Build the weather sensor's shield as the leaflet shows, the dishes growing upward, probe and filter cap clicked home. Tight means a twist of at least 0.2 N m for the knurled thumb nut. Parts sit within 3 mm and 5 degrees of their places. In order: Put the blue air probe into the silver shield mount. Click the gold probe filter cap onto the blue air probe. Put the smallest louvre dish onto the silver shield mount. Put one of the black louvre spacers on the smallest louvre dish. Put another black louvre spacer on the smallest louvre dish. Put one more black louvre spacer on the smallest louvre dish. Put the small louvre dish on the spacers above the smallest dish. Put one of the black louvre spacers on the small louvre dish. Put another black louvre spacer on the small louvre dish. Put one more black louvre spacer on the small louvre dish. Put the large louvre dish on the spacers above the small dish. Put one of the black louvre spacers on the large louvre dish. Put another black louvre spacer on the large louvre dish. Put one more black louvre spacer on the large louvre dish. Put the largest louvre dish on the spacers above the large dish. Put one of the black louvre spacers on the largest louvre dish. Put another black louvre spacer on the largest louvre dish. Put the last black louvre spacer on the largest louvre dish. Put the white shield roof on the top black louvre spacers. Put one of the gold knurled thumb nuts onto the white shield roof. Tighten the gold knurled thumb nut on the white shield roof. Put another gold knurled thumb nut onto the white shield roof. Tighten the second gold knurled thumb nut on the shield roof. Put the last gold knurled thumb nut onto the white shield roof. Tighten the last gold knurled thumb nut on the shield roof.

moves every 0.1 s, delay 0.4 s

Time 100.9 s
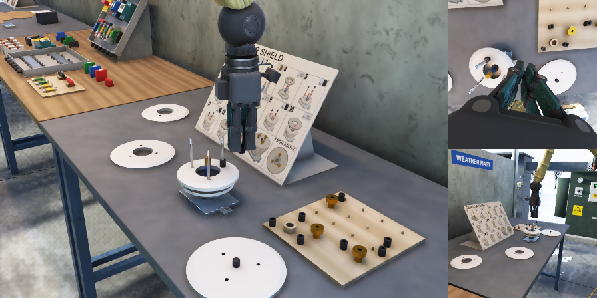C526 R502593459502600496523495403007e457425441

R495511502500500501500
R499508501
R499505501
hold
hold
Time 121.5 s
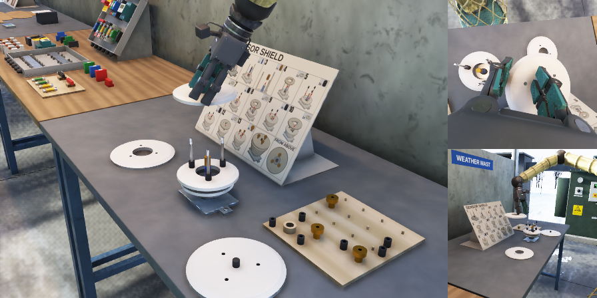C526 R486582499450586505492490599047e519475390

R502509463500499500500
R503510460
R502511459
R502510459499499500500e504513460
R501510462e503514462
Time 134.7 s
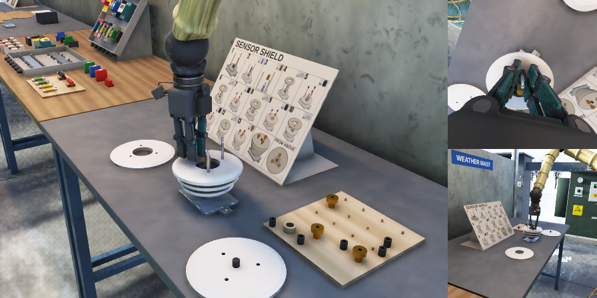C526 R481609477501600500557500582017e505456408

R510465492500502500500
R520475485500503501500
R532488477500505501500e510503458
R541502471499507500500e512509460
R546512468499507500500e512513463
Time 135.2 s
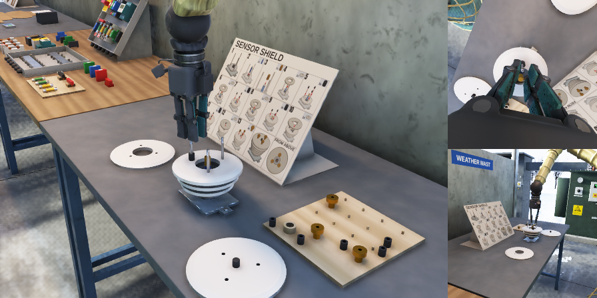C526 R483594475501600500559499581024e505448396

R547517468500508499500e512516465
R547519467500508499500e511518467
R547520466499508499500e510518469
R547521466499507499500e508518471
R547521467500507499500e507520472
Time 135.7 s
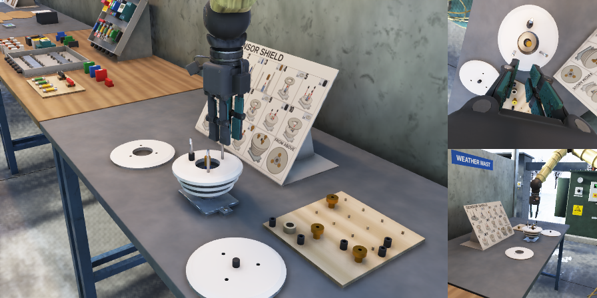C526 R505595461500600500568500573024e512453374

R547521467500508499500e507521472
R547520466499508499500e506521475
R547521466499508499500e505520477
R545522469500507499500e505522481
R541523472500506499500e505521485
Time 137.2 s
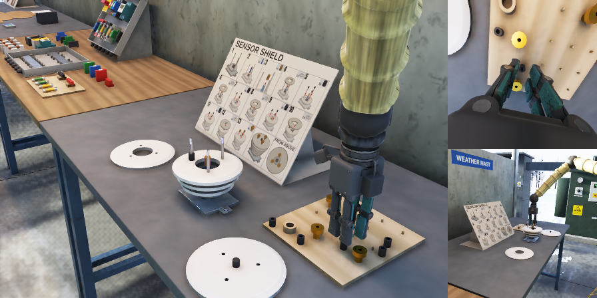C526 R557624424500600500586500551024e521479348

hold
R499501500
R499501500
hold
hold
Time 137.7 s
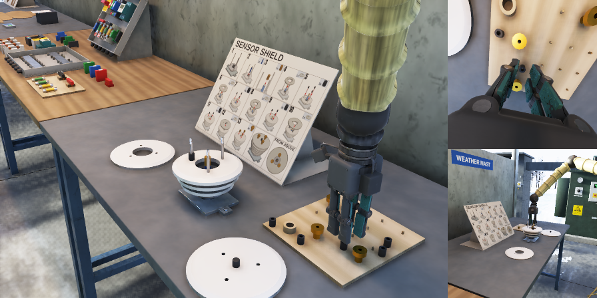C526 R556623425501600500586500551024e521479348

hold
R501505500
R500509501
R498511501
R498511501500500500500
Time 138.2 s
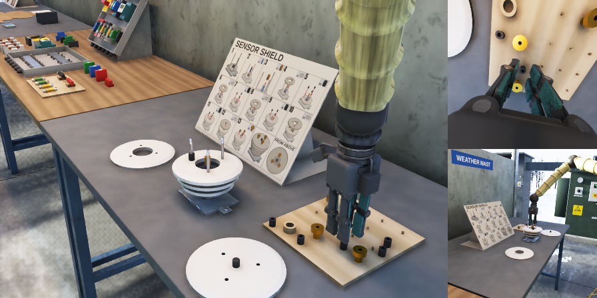C526 R556624425501600500586500551024e521480348

R498508501
R498504500e501505499
Re501505497
R499500500
hold
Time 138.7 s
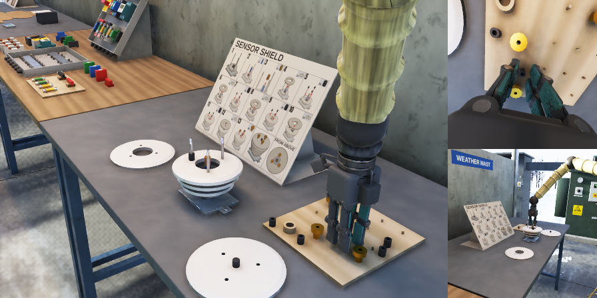C526 R556630425500600500586500551024e522482352

R500500500500500500476
hold
hold
hold
hold
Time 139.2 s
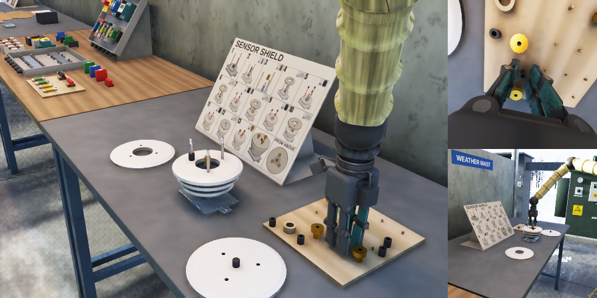C526 R556630425500600499586500551024e522483351

hold
R498494501
R498487501
R495479504
R490474508e495485495
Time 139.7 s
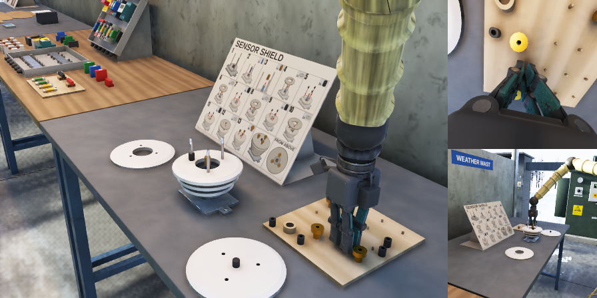C526 R556630425500600500586500551007e522483351

R481471518e495480503
R471471527e495477513
R463472534500500499500e494474522
R458474538e494475526
R456475539501500499500e493476529
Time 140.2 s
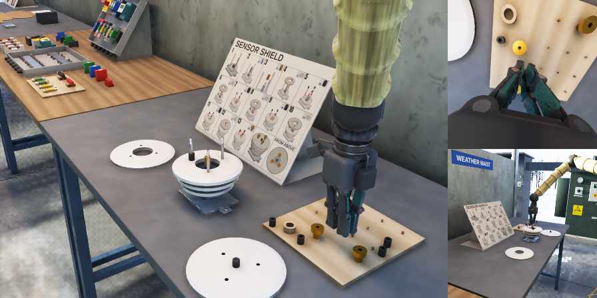C526 R552619429500600500586500551007e520476349

R457475539e492476530
R457476539e492479530
R458477539501500500500e491480531
R460478538501500499500e489480533
R460479537e487480533
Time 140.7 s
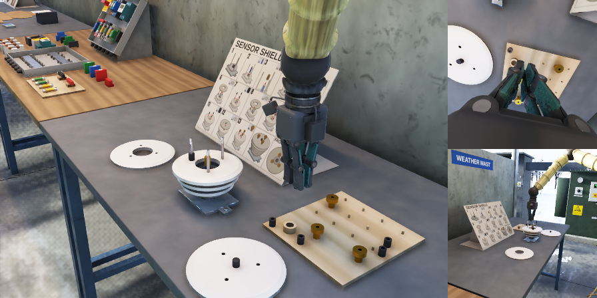C526 R530605448503600501586497551007e516461365

R460479537e487483533
R461482535501500500500e487485532
R470491528e489490529
R479501519e493497525
R488509511e498503517
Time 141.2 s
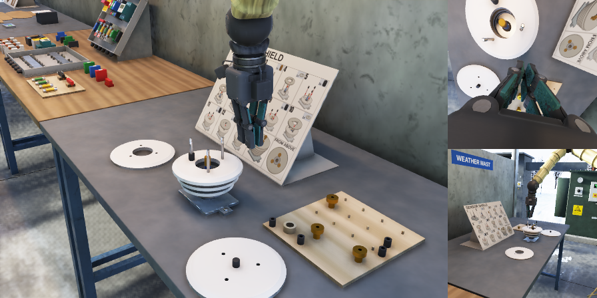C526 R508594469504600501586496551007e509450383

R495511505e500505511
R498509501e501505506
R499504500500500499500e501502503
Re500500501
hold
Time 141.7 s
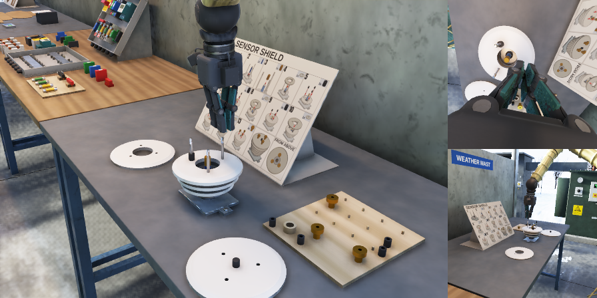C526 R498594478504600502586495551007e505448396

hold
hold
hold
hold
R501500500
hold
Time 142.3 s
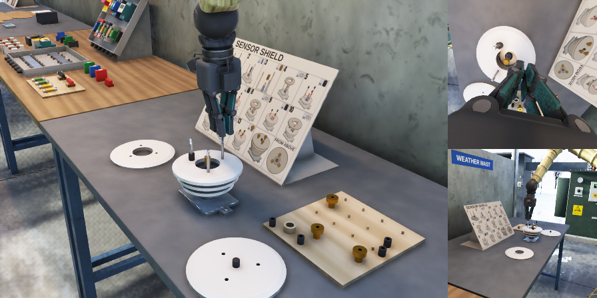C526 R497595478505600502586495551007e505448397

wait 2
R499501500
R499502500
R499504500
R499506500
R499510499
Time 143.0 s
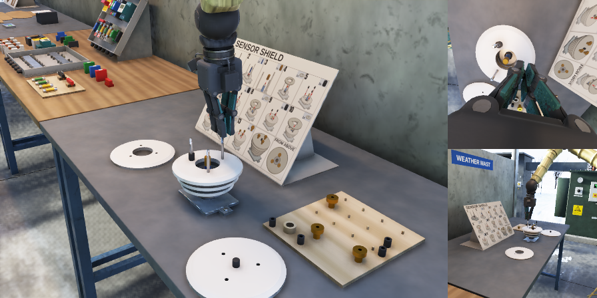C526 R498596478505600502586495551007e505449397

R499513499
R499514500499500501500
R500515500498500503500
R501516500498500504500
R501516500499500503500
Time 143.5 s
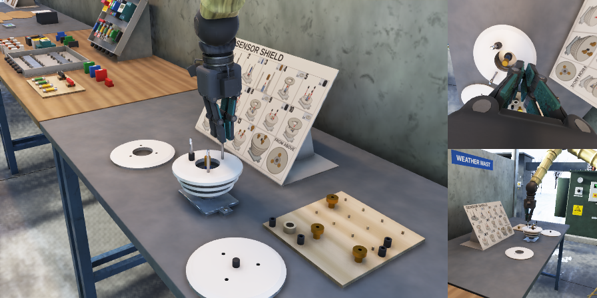C526 R498600478505600502586494551007e505450400

R500512500e506512502
R500508500e503507502
R499505500e500503504
hold
R500500500
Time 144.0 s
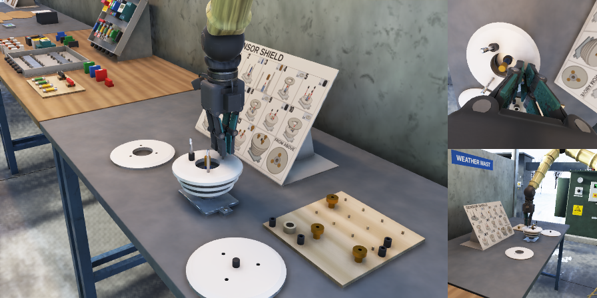C526 R498608478500600500586500551007e509458402

hold
hold
R500500500500500500510
hold
hold
hold
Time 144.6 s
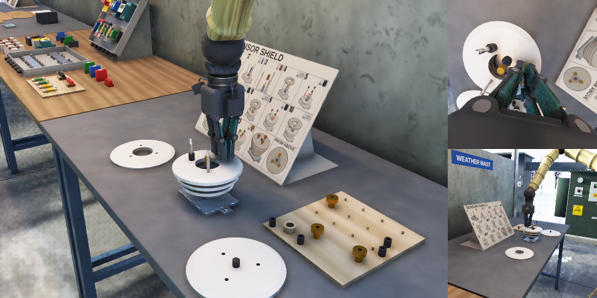C526 R498610478500600500586500551007e509459403

R499496500
R499490500
R499482500
R499473500
R503470497500499500503e499487479
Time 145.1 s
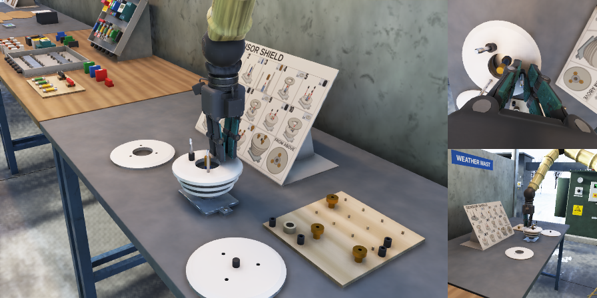C526 R498609478500600500586500551017e509458402

R510474493e503493473
R521485486500497500500
R533497479499495500500
R541507473499494500500e513516465
R547513470500493500500e515522461
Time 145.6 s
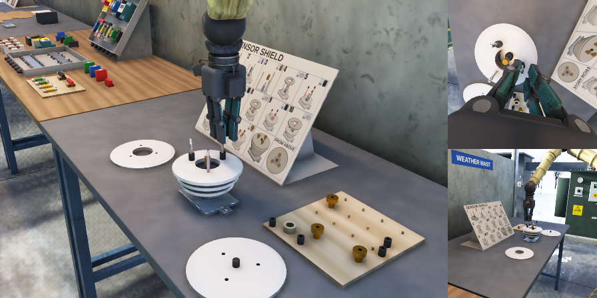C526 R500596477500600500585500552020e508452393

R549515467500492500500e514523462
R549516466500492500500e512523465
R549516467500492499500e510523467
R550516467500492499500e508523469
R550516467500493499500e507524471
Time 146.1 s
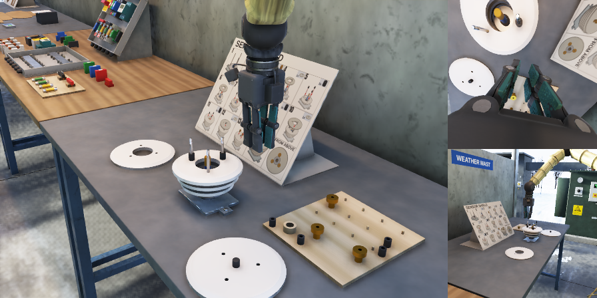C526 R523600462500600500579501562020e515461373

R550516467500493499500e506524473
R550516467499492499500e506526477
R550516467499492499500
R547517469500493499500
R542519472500494499500
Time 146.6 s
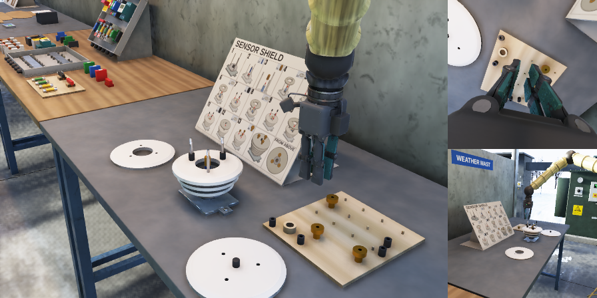C526 R550609444499600500569500573020e520475356

R533520479500495499500e504521496
R521520487500497499500
R511515493500498499500
R503508498
R498502501
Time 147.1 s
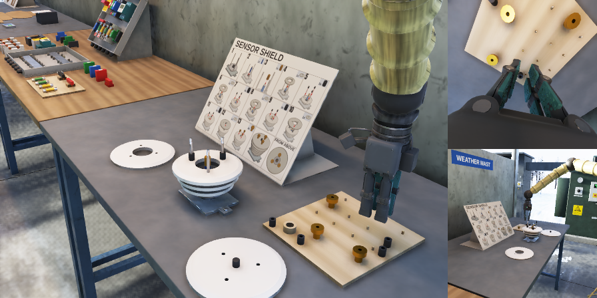C526 R574619428499600499559501581020e523487349

hold
hold
hold
hold
hold
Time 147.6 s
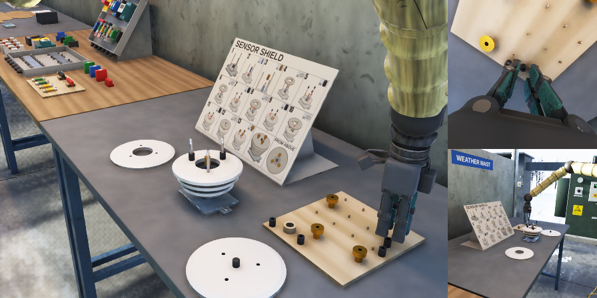C526 R578624426499600500558501582020e523489350

hold
R496499502
R495499503
R496499502
hold
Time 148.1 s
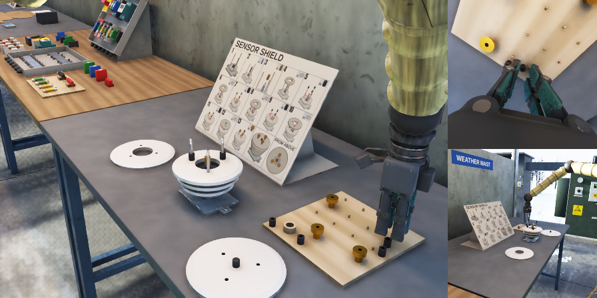C526 R578624426500600499558501582020e523488350

hold
hold
R500505499
R500510499
R500514499
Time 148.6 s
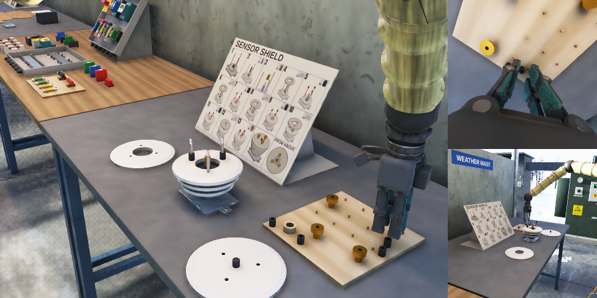C526 R577623427500600499558501582020e523488351

R500514499
R500511499
R501506499
hold
hold
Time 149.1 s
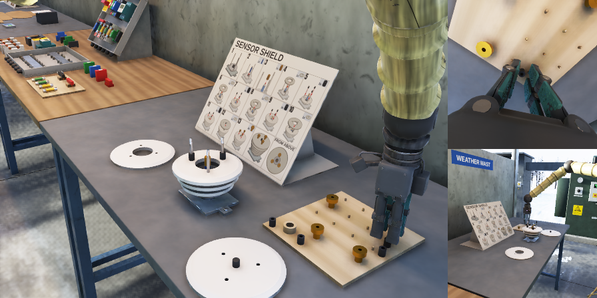C526 R576628427500600499558501582020e524490353

hold
R500501500500500500480
hold
hold
R499499500
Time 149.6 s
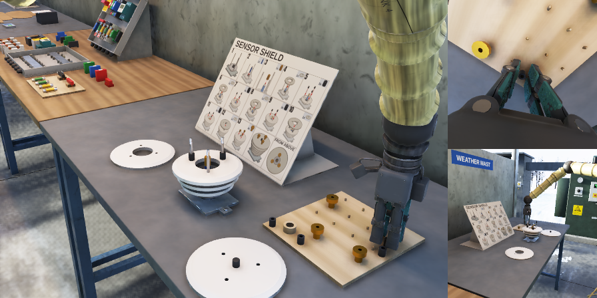C526 R577629427500600499558501582020e524492354

hold
hold
hold
hold
R500499499
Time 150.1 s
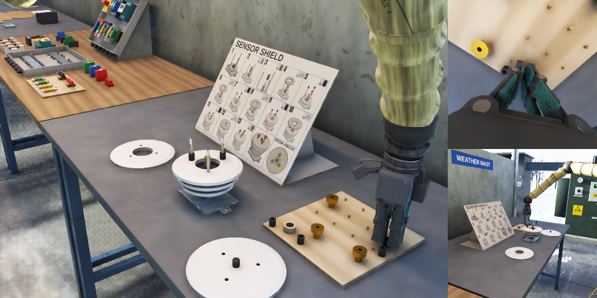C526 R577630427500600499558501582007e524492354

hold
hold
hold
R498494501
R498487501
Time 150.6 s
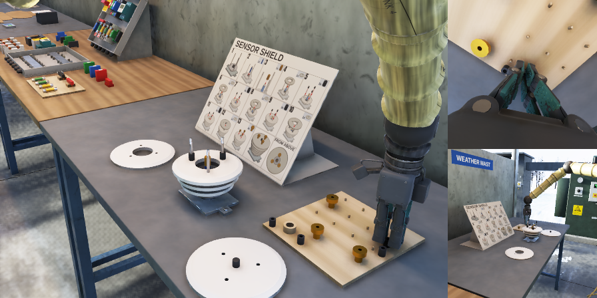C526 R577630427500600499558501582007e524492354

R494479503
R487474505500499499500e497492487
R473472511500497499500e496490485
R461473517500496500500
R452475520500495500500
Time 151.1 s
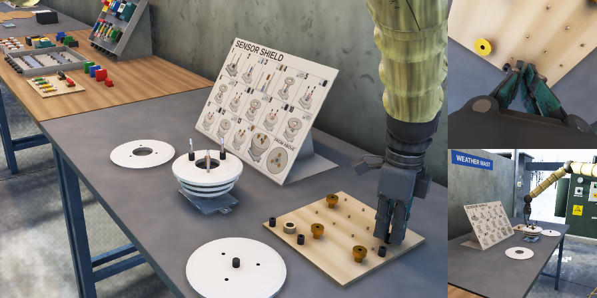C526 R577625427500600500558500582007e523489351

R446477523500494500500e496486497
R443479524500494500500
R443480523501495500500
R443480524501495501500e497488505
R444480524500494501500e497489506
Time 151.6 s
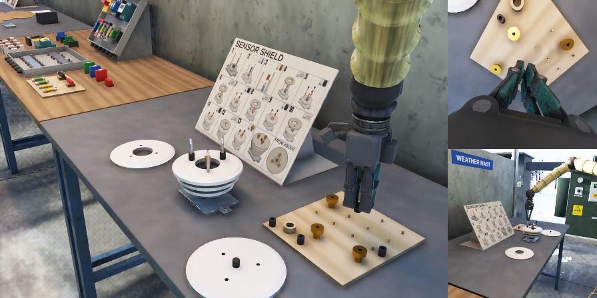C526 R557612435502600501551499586007e520478347

R446481523501494500500e497489509
R447482522501494500500e496486512
R448482521501494501500e496485515
R450483521501495501500e495484518
R453485519501495501500e494483522
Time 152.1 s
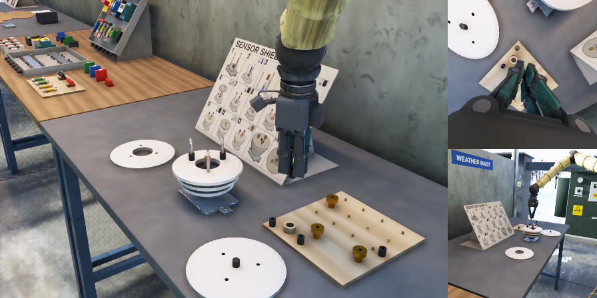C526 R526600448503600502542497591007e517467353

R454488519501495501500e494485524
R460494517501496501500
R470502512501497501500
R483508507
R493512503500499500500
